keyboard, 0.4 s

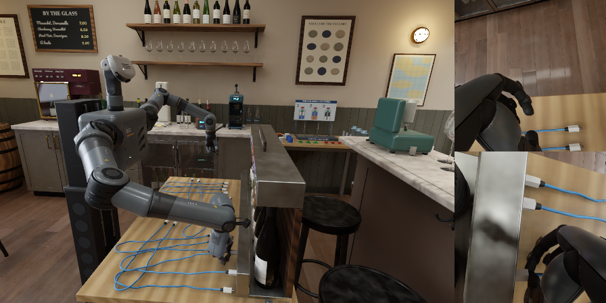R 19 604 745, 35 73 59, -49 68 -55, 0, tips 15 39 107, 25 55 111, 6 45 63, -14 43 56. L -62 452 1474, 32 80 -51, 36 -60 -72, 11, tips 17 -27 107, 26 -65 109, 6 -44 75, -13 -40 67. Base. Camera 636, 1 28 96, 100 -2 0

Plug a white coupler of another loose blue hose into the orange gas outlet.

R> a5 f1 z10 thumb -2 -23 7 index 2 27 8 middle 0 -2 9 ring 0 -3 9 B 0 0 0.1
